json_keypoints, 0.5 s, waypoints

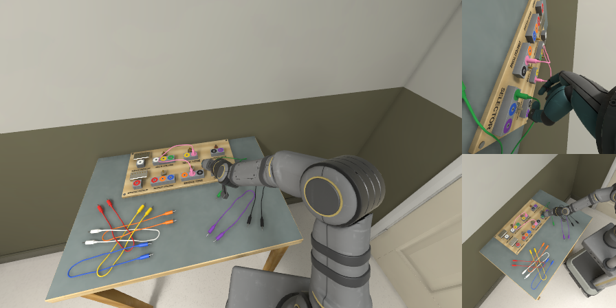R 500 305 86, 68 -11 -72, 24 97 8, 9, tips 14 25 90, 14 55 91, 5 37 55. Base. Camera 19 171 655, 69 10 -71, 15 -99 0
{"arm": {"points": [418.7, 318.2, 173.2, 496.9, 290.9, 85.2, 503.9, 318.6, 87.4], "thumb": [13.5, 25.1, 89.7], "index": [14.5, 55.4, 91.2], "middle": [5.5, 37.3, 54.6]}, "base": [0.0, 0.0, 0.000]}

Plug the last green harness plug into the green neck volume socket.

{"arm": {"points": [489.5, 257.4, 230.2, 492.8, 251.6, 109.0, 507.8, 283.6, 113.1], "thumb": [13.5, 19.6, 90.6], "index": [14.1, 58.8, 91.7], "middle": [5.5, 37.1, 61.6]}, "base": [-0.1, 0.1, 0.000]}
